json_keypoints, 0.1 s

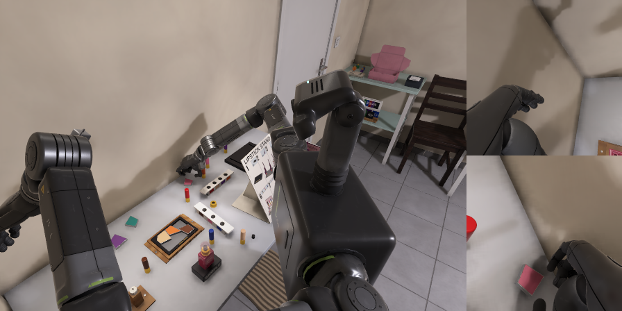R 368 -591 887, -2 -14 -99, 99 -14 0, 27, tips 16 18 107, 16 76 108, 6 44 74, -10 40 66, -21 39 59. L 559 70 1297, 0 0 -100, -100 0 0, 96, tips 15 12 123, 21 -106 124, 4 -106 125, -13 -107 122, -28 -104 102. Base. Camera 210 424 1732, -4 -81 -58, -100 4 1
{"right": {"points": [370.3, -574.7, 1005.9, 344.8, -587.9, 887.0, 391.1, -594.5, 887.0], "thumb": [16.2, 18.0, 106.7], "index": [16.1, 75.9, 108.1], "middle": [6.3, 43.8, 73.8], "ring": [-10.1, 39.8, 66.0], "little": [-21.4, 38.9, 59.2]}, "left": {"points": [558.2, 69.7, 1417.4, 500.8, 70.1, 1297.1, 616.8, 70.2, 1297.6], "thumb": [15.1, 12.0, 123.1], "index": [21.1, -105.7, 124.2], "middle": [4.0, -106.2, 125.3], "ring": [-12.5, -106.9, 121.5], "little": [-28.1, -104.4, 102.2]}, "base": [0.0, 0.0, 0.000]}

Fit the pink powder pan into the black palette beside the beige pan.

{"right": {"points": [370.6, -575.6, 998.3, 344.9, -588.4, 879.5, 391.1, -595.5, 879.5], "thumb": [15.7, 18.1, 106.7], "index": [15.5, 75.9, 108.1], "middle": [6.3, 44.0, 73.9], "ring": [-10.2, 40.2, 65.5], "little": [-21.2, 39.0, 59.2]}, "left": {"points": [558.4, 70.1, 1417.2, 500.9, 70.4, 1297.0, 616.9, 70.5, 1297.4]}, "base": [0.0, 0.1, 0.000]}
